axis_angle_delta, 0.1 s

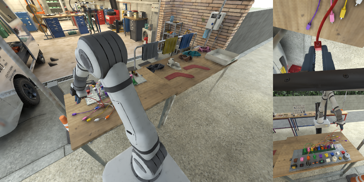R 574 206 194, 14 41 -90, -95 -21 -24, 13. Base. Camera -8 106 708, 60 -39 -70, -54 -84 0

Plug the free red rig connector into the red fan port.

position: 5.0 -1.5 1.3; rotation: -0.78 -0.38 0.50 10.1; gripper: 0.0
base: 0.0 0.0 0.0
